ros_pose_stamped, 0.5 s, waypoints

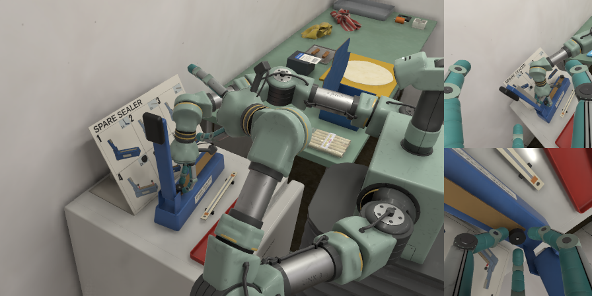R 597 66 107, -1 21 -98, -21 96 21, 34, tips 0 -25 146, 22 13 146, -22 13 146. L 429 205 519, 78 -57 -26, -59 -81 3, 142, tips 0 82 147, 71 -41 147, -71 -41 147. Base. Camera 102 903 968, 32 -74 -59, -90 -44 6
right_pose: {position: {x: 0.5968, y: 0.0658, z: 0.1075}, orientation: {x: -0.104, y: 0.989, z: 0.107, w: 0.005}}
right_gripper: {position: 0.0337}
right_thumb: {thumb_x: 0.0000, thumb_y: -0.0246, thumb_z: 0.1462}
right_index: {index_x: 0.0215, index_y: 0.0127, index_z: 0.1463}
right_middle: {middle_x: -0.0216, middle_y: 0.0125, middle_z: 0.1464}
left_pose: {position: {x: 0.4287, y: 0.2054, z: 0.5194}, orientation: {x: 0.759, y: -0.237, z: 0.573, w: 0.199}}
left_gripper: {position: 0.1421}
left_thumb: {thumb_x: 0.0000, thumb_y: 0.0820, thumb_z: 0.1466}
left_index: {index_x: 0.0711, index_y: -0.0410, index_z: 0.1465}
left_middle: {middle_x: -0.0711, middle_y: -0.0411, middle_z: 0.1465}
base: {forward: 0.0000, left: 0.0000, turn_left: 0.000}

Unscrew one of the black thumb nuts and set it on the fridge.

right_pose: {position: {x: 0.5959, y: 0.0676, z: 0.1015}, orientation: {x: 0.167, y: 0.985, z: 0.035, w: -0.009}}
right_gripper: {position: 0.0335}
right_thumb: {thumb_x: 0.0000, thumb_y: -0.0240, thumb_z: 0.1461}
right_index: {index_x: 0.0216, index_y: 0.0128, index_z: 0.1462}
right_middle: {middle_x: -0.0215, middle_y: 0.0124, middle_z: 0.1460}
left_pose: {position: {x: 0.4284, y: 0.2050, z: 0.5196}, orientation: {x: 0.759, y: -0.237, z: 0.573, w: 0.199}}
base: {forward: 0.0003, left: 0.0001, turn_left: 0.000}
